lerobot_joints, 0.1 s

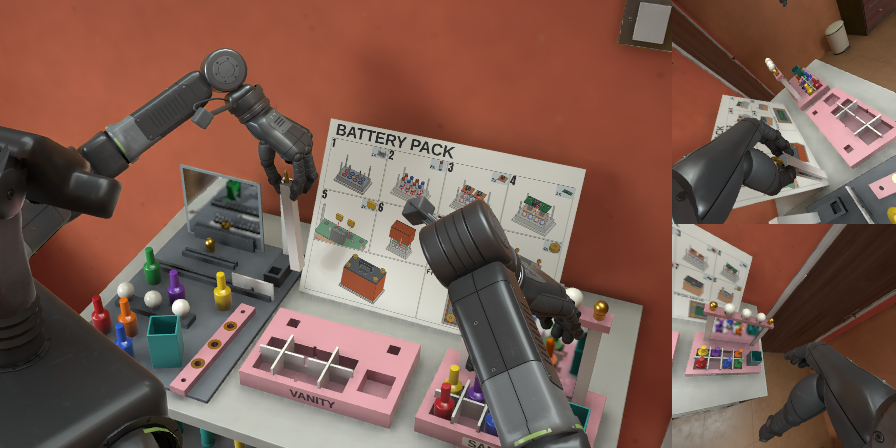R joints 105 63 -73 117 -108 98 -116, 459 -291 343, -1 0 -100, 96 -26 0, 96, tips 15 -12 123, 21 106 124, 4 106 125, -13 107 122, -28 104 102. L joints 79 36 -47 62 92 -87 -51, 603 230 248, 6 -3 -100, -30 95 -5, 14, tips 15 -30 124, 24 -59 126, 6 -60 125, -10 -40 58, -21 -40 52. Torso joints 267. Camera -201 -626 1039, 59 55 -59, 68 -73 -1
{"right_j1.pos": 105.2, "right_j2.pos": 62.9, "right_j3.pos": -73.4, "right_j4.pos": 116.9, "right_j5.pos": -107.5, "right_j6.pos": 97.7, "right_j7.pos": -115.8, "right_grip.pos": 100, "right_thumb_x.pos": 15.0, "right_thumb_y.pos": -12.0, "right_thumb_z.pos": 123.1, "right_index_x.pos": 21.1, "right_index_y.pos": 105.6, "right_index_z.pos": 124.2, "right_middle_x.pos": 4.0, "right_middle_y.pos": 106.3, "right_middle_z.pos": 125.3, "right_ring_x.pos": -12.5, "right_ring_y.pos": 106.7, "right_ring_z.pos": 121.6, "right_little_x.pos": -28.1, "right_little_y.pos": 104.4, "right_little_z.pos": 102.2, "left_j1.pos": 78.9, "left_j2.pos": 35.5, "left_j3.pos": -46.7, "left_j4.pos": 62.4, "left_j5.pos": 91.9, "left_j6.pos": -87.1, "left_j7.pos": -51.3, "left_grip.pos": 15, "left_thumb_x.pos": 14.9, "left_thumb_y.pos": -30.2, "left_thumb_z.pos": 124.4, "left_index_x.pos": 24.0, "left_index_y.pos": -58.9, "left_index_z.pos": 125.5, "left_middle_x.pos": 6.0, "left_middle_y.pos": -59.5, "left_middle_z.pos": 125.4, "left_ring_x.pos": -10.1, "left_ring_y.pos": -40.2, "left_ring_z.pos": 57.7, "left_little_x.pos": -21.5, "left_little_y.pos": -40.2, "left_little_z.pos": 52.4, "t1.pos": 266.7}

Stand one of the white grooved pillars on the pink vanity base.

{"right_j1.pos": 105.2, "right_j2.pos": 62.8, "right_j3.pos": -73.4, "right_j4.pos": 116.9, "right_j5.pos": -107.6, "right_j6.pos": 97.7, "right_j7.pos": -115.8, "right_grip.pos": 100, "right_thumb_x.pos": 14.9, "right_thumb_y.pos": -12.0, "right_thumb_z.pos": 123.1, "right_index_x.pos": 21.1, "right_index_y.pos": 105.6, "right_index_z.pos": 124.3, "right_middle_x.pos": 3.9, "right_middle_y.pos": 106.3, "right_middle_z.pos": 125.3, "right_ring_x.pos": -12.6, "right_ring_y.pos": 106.7, "right_ring_z.pos": 121.6, "right_little_x.pos": -28.2, "right_little_y.pos": 104.3, "right_little_z.pos": 102.2, "left_j1.pos": 76.1, "left_j2.pos": 34.5, "left_j3.pos": -47.9, "left_j4.pos": 71.8, "left_j5.pos": 90.2, "left_j6.pos": -81.1, "left_j7.pos": -43.3, "left_grip.pos": 0, "left_thumb_x.pos": 16.3, "left_thumb_y.pos": -44.8, "left_thumb_z.pos": 120.3, "left_index_x.pos": 22.4, "left_index_y.pos": -50.2, "left_index_z.pos": 122.6, "left_middle_x.pos": 5.7, "left_middle_y.pos": -53.3, "left_middle_z.pos": 122.9, "left_ring_x.pos": -10.0, "left_ring_y.pos": -41.3, "left_ring_z.pos": 56.9, "left_little_x.pos": -21.0, "left_little_y.pos": -40.3, "left_little_z.pos": 52.4, "t1.pos": 266.8}
